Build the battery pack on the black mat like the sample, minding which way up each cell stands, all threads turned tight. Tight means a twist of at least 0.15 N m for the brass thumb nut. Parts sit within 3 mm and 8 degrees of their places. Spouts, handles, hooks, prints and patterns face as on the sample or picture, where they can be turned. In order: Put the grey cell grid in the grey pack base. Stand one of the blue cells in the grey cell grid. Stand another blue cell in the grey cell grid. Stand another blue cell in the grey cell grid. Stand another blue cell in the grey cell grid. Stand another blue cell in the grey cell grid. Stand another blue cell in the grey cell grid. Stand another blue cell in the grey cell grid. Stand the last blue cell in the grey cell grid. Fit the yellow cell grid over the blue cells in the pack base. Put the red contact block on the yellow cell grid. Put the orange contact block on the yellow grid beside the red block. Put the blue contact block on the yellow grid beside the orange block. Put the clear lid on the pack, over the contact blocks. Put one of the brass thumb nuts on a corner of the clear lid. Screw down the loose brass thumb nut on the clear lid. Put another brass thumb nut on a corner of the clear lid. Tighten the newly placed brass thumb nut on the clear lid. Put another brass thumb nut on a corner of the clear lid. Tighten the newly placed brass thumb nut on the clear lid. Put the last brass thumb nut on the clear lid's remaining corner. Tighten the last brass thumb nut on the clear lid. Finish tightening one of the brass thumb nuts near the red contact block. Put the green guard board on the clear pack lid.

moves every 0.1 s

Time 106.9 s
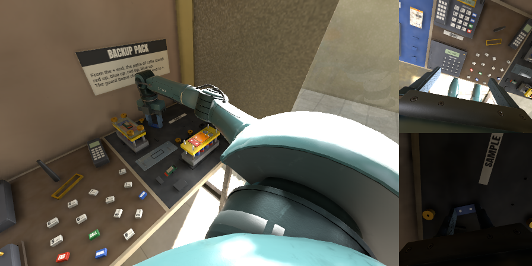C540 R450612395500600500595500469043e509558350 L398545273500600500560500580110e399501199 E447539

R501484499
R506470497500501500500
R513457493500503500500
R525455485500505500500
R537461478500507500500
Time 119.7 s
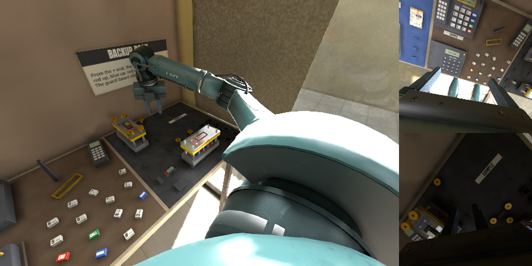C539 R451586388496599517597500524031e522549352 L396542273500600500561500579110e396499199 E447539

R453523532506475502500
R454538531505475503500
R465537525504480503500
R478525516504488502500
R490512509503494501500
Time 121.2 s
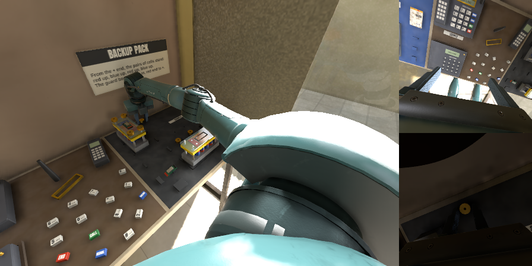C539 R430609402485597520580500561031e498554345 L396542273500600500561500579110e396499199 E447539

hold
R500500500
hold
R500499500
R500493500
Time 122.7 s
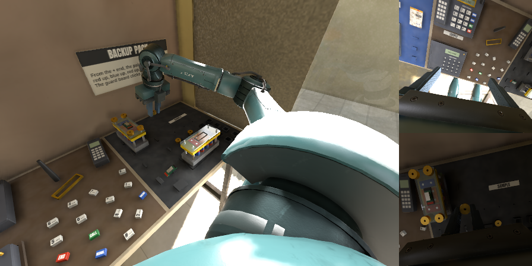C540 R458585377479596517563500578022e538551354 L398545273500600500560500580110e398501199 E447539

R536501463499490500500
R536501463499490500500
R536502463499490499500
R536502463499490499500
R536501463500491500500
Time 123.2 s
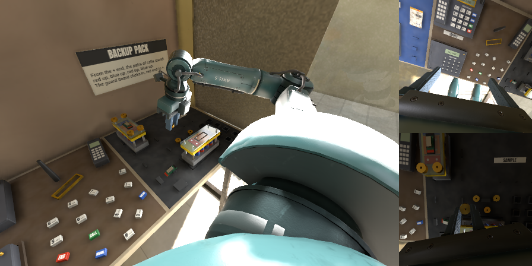C539 R477582356477596513548499588022e561544347 L396542273500600500561500579110e396499199 E447539

R534501466500491500500
R530501470499492500500
R519504479499495500500
R508508491499497500500
R502507498
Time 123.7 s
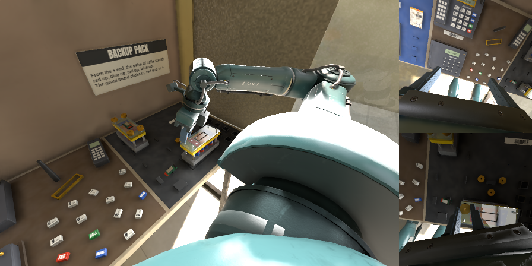C540 R489587345476596510538500592022e577541340 L398545274500600500560500580110e398501199 E447539

hold
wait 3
R500501500
R499503500
R499505500
R499505500
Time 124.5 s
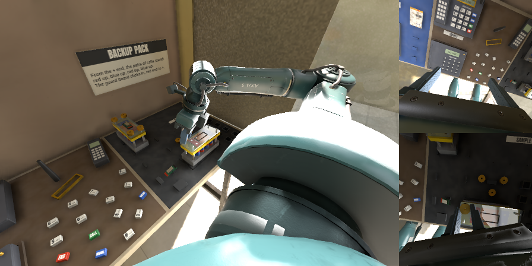C540 R489589345476596510538500592022e578541339 L398545273500600500560500580110e398501199 E447539

R499505500
R500505500
R500503500
R500502500500501499500
hold
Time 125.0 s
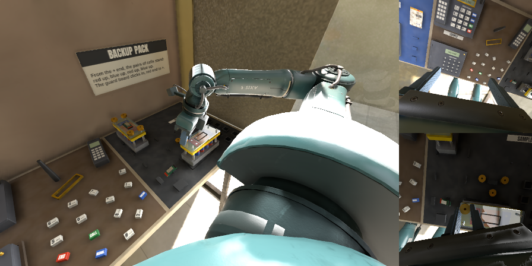C540 R489590345476596510539500592022e577541340 L398545274500600500560500580110e398501199 E447539

R500500500500500500500
hold
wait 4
R500500500500500500510
R500500500500500499506
hold
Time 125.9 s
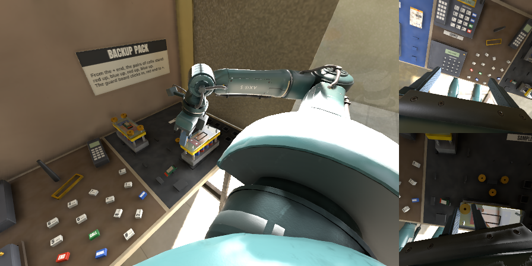C540 R489590345476597510539500592028e577541340 L398545273500600500560500580110e398501199 E447539

R500500500500500500500
R500500500499500499500
R500500500498500496500
R499500501496500492500
R499501501494500486500
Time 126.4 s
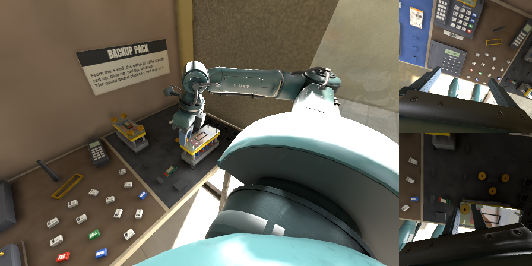C540 R489590345485599506539500592028e573543342 L398545273500600500560500580110e398501199 E447539

R499500501494500485500
R499499500496500489500
R499500500498500494500
hold
R500500500500500500484
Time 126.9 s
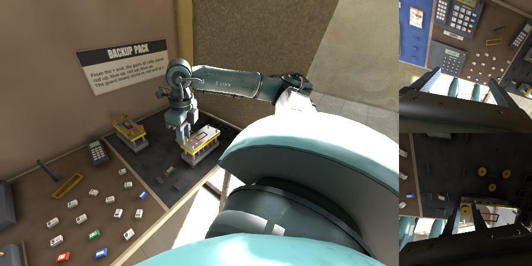C539 R487587345500600500539500592027e561545347 L396542273500600500561500579110e396499199 E447539

R500500500500500500500
R500500500
hold
hold
hold
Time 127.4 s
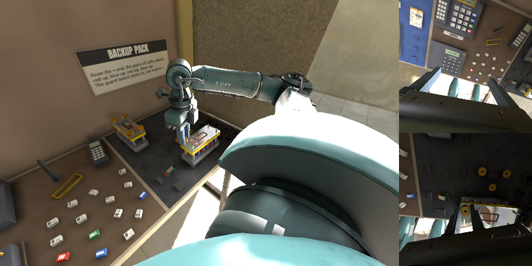C540 R488590345500600500539500592021e562548348 L398545273500600500560500580110e399501199 E447539

R500500500500523500500
R500500500500546500500
R500500500500553500500
R500500500500554500500
R500500500500554500500
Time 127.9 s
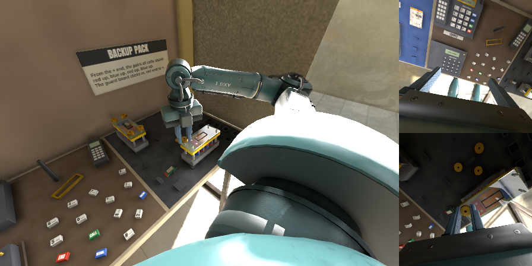C540 R488590346500600500595500531021e562548348 L398545273500600500560500580110e399501199 E447539

R500500500500555501500
R500500500500555501500
R500500500500554500500
R500500500500554500500
R500500500500555501500e502495500
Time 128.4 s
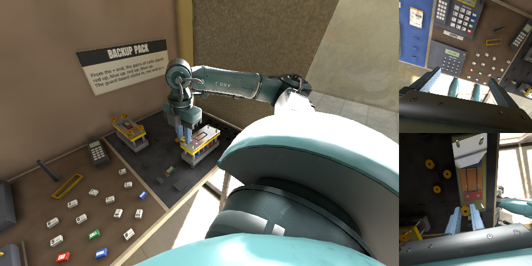C540 R488590345500600500575500434021e562549348 L398545273500600500560500580110e398501199 E447539

R500500500500555501500
R500500500500554501500
R500500500500554500500
R500500500500554500500
R500500500500554500500
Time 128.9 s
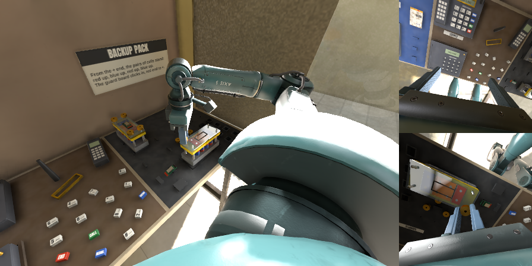C540 R488590345500600500481500402021e562547348 L398545273500600500560500580110e399501199 E447539

R500500500500555500500
R500500500500555501500
R500500500500554501500
R500500500500554500500
R500500500500555500500
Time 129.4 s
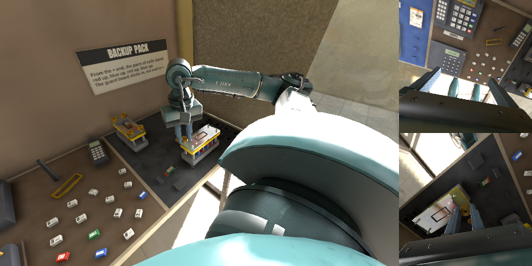C540 R488590345500600500406500467021e562548348 L398545273500600500560500580110e399501199 E447539

R500500500500554501500
R500500500500554501500
R500500500500554500500
R500500500500555500500
R500500500500554501500e502495500
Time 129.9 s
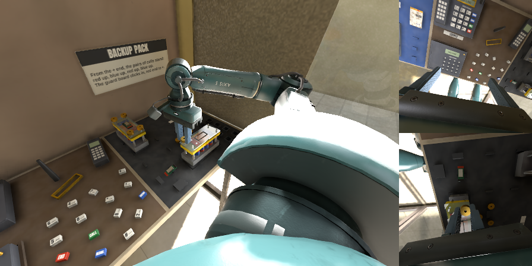C539 R487587345500600500418500557021e561546347 L396542273500600500561500579110e396499199 E447539

R500500500500551501510
R500500500500532501506
hold
R500500500500501500500
R500500500500496500500
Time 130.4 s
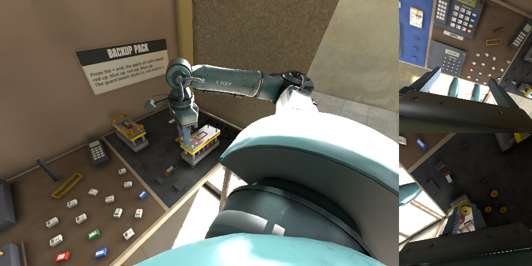C540 R488590345500600500453500588027e563547348 L398544273500600500560500580110e399501199 E447539

R500500500500476500500
R500500500500456500500
R500500500500447499500
R500500500500445499500
R500500500500444500500
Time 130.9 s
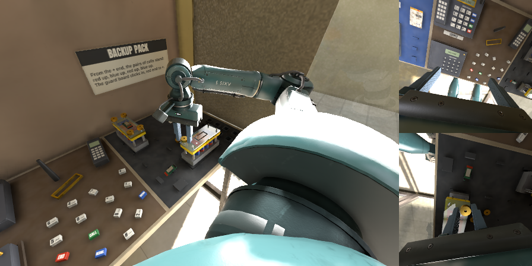C539 R487587345500600500405500532027e561545347 L396542273500600500561500579110e396498199 E447539

R500500500500444500500
R500500500500445500500
R500500500500445500500
R500500500500445500500
R500500500501445500500
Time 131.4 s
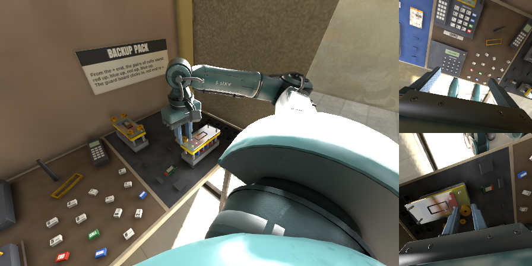C540 R488590345500600500434500425027e562548348 L398544273500600500560500580110e399501199 E447539

R500500500501445500500
R500500500500444500500
R500500500500444500500
R500500500500445500500e499496500
R500500500500445499500
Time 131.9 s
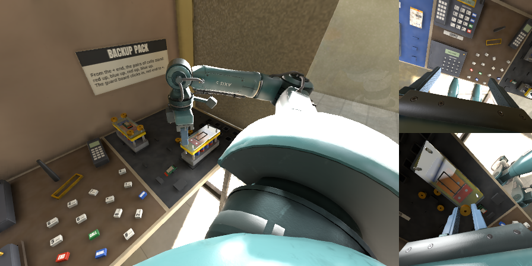C539 R487587345500600500532500405027e561545347 L396542273500600500561500579110e396499199 E447539

R500500500500445500500
R500501500500445500500
R500500500501445500500
R500500500500444500500
R500500500500444500500
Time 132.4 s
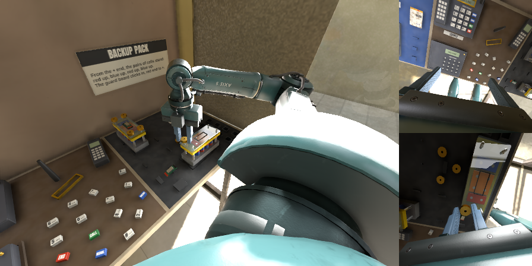C540 R488590345500600500596500472027e563548348 L398545273500600500560500580110e399501199 E447539

R500500500500445500500
R500500500500445499500
R500500500501445499500
R500500500501445500500
R500500500500445500500
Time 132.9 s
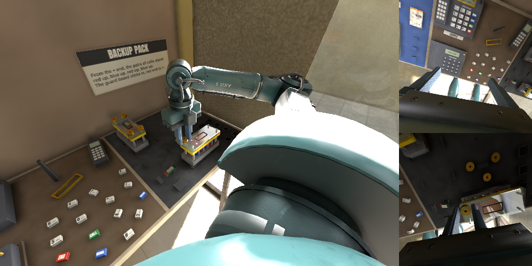C540 R488590345500600500564500577027e562548348 L398545273500600500560500580110e399501199 E447539

R500500500500449500485
R500500500500468500500
R500500500500489500500
hold
hold
hold
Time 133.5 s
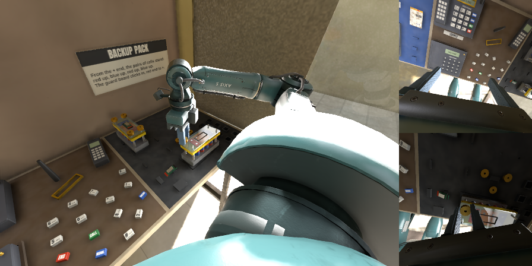C540 R488590345500600500530500595023e563549348 L398545273500600500560500580110e399501199 E447539

R500500500500523500500e501498500
R500500500500547500500
R500500500500555500500
R500500500500555500500
R500500500500555500500
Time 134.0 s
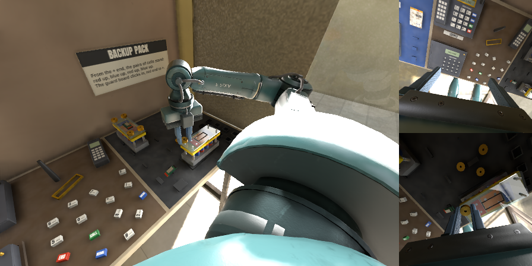C540 R488591345500600500592500538023e562549348 L398545273500600500560500580110e398501199 E447539

R500500500500555501500
R500500500500555501500
R500500500499555501500e500496500
R500500500500556501500
R500500500500556501500
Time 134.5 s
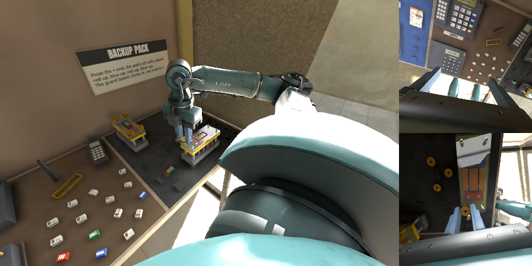C540 R488590345500600500579500438023e562548348 L398545273500600500560500580110e399501199 E447539

R500500500500555501500
R500500500500555501500
R500500500500555500500
R500500500500555500500
R500500500500555500500
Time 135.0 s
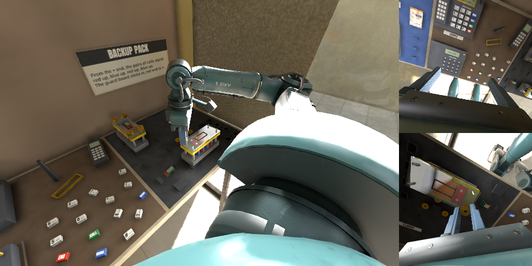C540 R488590345500600500496500400023e562548348 L398545273500600500560500580110e399501199 E447539

R500500500500555500500
R500500500500556500500
R500500500500556500500
R500500500500555501500
R500500500500555501500e500495500
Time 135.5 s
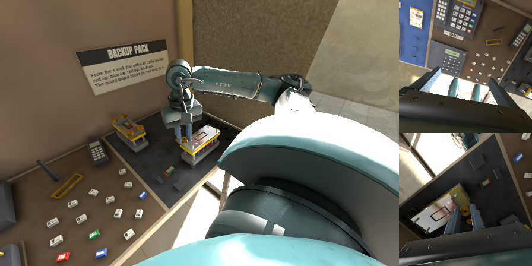C539 R487588345500600500406500465023e561546347 L396542273500600500561500579110e396499199 E447539

R500500500500555500500
R500500500500555500500
R500500500500556501500
R500500500500556501500
R500500500500555501500
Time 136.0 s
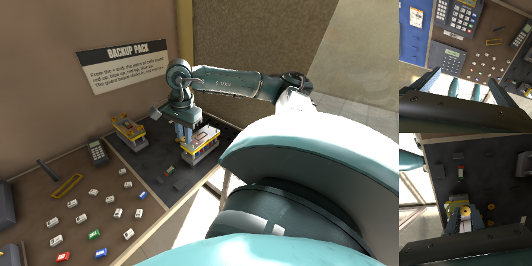C540 R488590345500600500423500564023e562547348 L398545273500600500560500580110e399501199 E447539

R500500500500551501510
R500500500500532500505
R500500500500511500500
hold
R500500500500496500500
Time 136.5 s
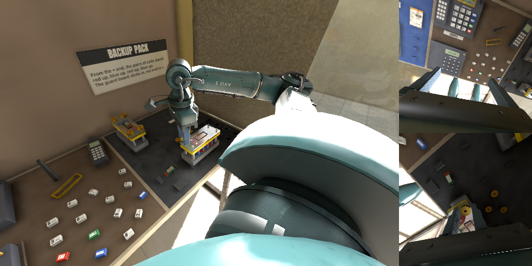C540 R488590345500600500453500588028e562548348 L398545273500600500560500580110e399501199 E447539

R500500500500476500500
R500500500500455500500
R500500500500447500500
R500500500500445500500
R500500500500444500500
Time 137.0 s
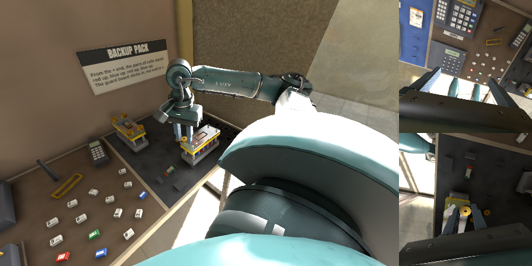C540 R488590345500600500402500520028e562548348 L398545273500600500560500580110e399501199 E447539

R500500500501445500500
R500500500501445500500
R500500500500445500500e500497500
R500500500500445500500
R500500500500445500500
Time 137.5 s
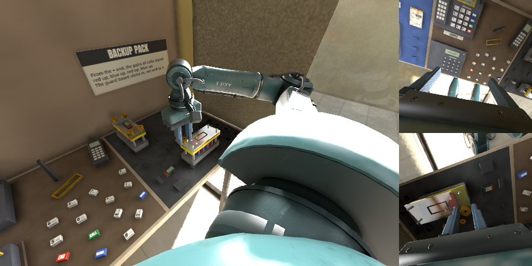C540 R488590345500600500434500425028e563548348 L398545273500600500560500580110e399501199 E447539

R500500500500445500500
R500500500500445500500
R500500500501445500500
R500500500501445500500
R500500500500444499500
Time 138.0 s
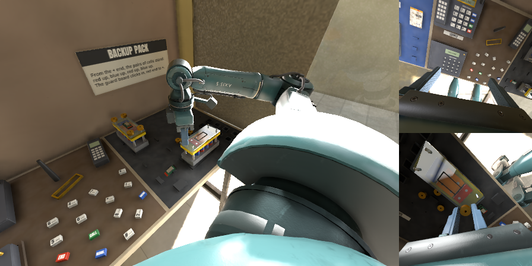C540 R488590345500600500533500406028e563548348 L398545273500600500560500580110e399501199 E447539

R500500500500444499500
R500500500500445500500
R500500500500445500500e501497500
R500500500500445500500
R500500500500445500500
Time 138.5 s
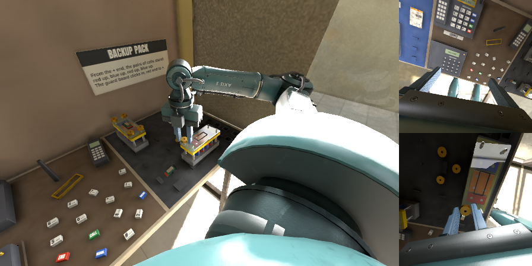C540 R488590345500600500598500482028e563548348 L398545273500600500560500580110e399501199 E447539

R500500500500445500500
R500500500501445500500
R500500500501445499500
R500500500500445499500
R499500500500445500500
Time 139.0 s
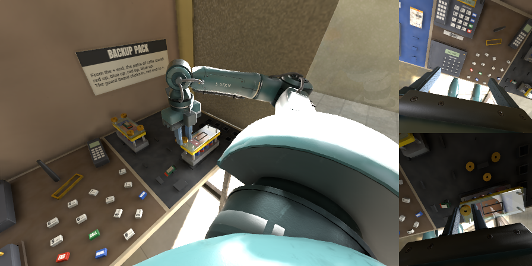C540 R488590345500600500564500577028e562548348 L398545273500600500560500580110e399501199 E447539

R500500500500449500484
R500500500500468500500
R500500500500489500500
hold
hold
hold
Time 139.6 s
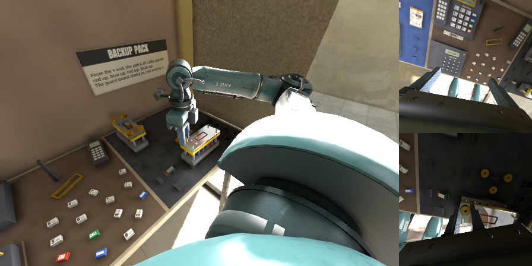C540 R488590345500600500530500596022e562548348 L398545273500600500560500580110e398501199 E447539

R500500500500523500500
R500500500500547500500
R500500500500555500500e501498500
R500500500500555500500
R500500500500555500500
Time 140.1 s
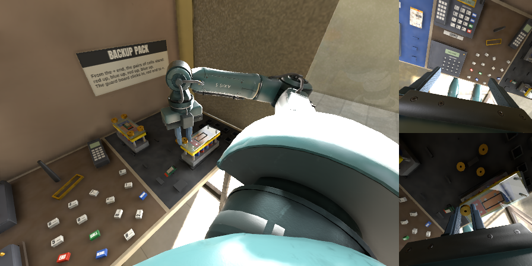C540 R488591345500600500592500538022e562549348 L398546273500600500560500580110e398502199 E447539

R500500500500555501500
R500500500500555501500
R500500500500555501500
R500500500499556501500
R500500500500556501500
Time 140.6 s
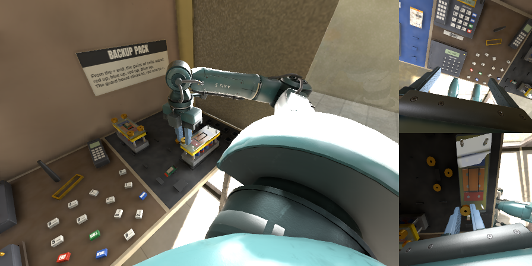C539 R487588345500600500584500446022e561547347 L396543273500600500561500579110e396499199 E447539

R500500500500555501500
R500500500500555501500e501496500
R500500500500555500500
R500500500500555500500
R500500500500555501500
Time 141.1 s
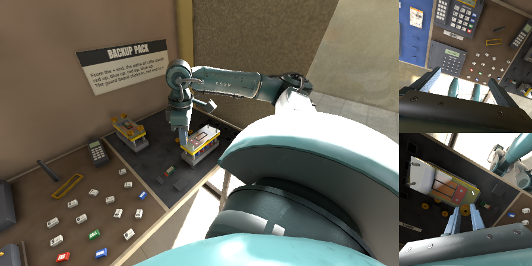C539 R487588345500600500484500401022e561545347 L396542273500600500561500579110e396499199 E447539

R500500500500556500500
R500500500500556500500
R500500500500555500500
R500500500500555500500
R500500500500555500500
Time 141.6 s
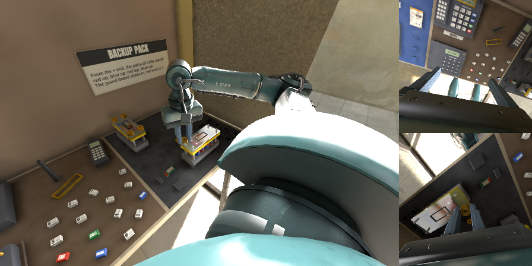C540 R488591345500600500406500465022e562548348 L398545273500600500560500580110e399501199 E447539

R500500500500555500500
R500500500500555500500
R500500500500555501500
R500500500500556501500e501495500
R500500500500556501500
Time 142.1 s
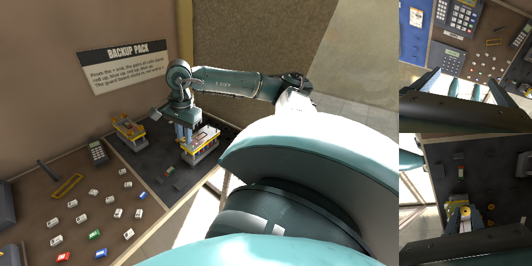C540 R488590345500600500423500564022e562548348 L398545273500600500560500580110e399501199 E447539

R500500500500551501510
R500500500500531500505
R500500500500511500500
hold
R500500500500496500500
